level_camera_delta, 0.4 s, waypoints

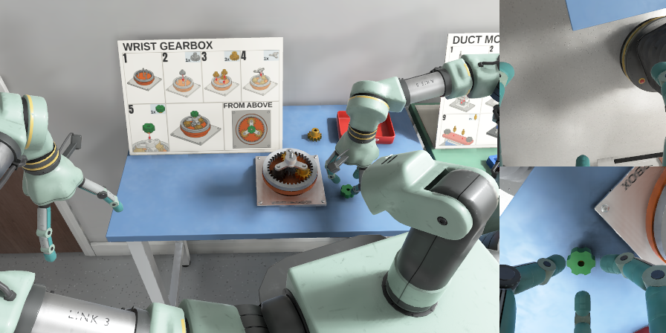R 229 751 653, 0 100 0, -26 0 97, 42, tips 0 -29 147, 25 14 146, -26 15 146. L -342 626 460, 0 100 0, 95 0 31, 142, tips 0 82 147, 71 -41 147, -71 -41 147. Camera 803, -1 73 68, 100 1 0

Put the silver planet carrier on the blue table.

R432433523500513500499t500500500i500500500m501499500 L500500500
